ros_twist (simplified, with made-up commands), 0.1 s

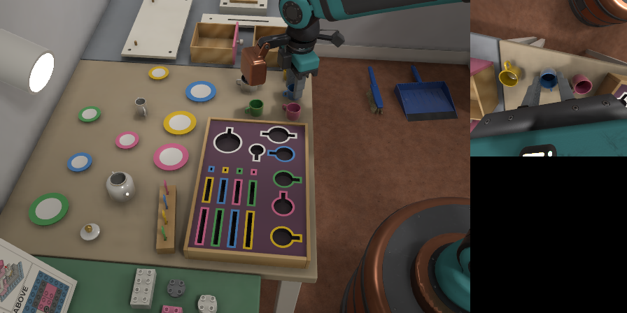R 521 -310 29, 0 0 -100, -45 89 0, 32. Camera 560 504 731, 8 -64 -77, -99 -12 0

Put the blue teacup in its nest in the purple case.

twist: {linear: {x: 0.010, y: 0.105, z: 0.109}, angular: {x: 0.01, y: 0.01, z: -0.26}}
gripper: {position: 0.026}
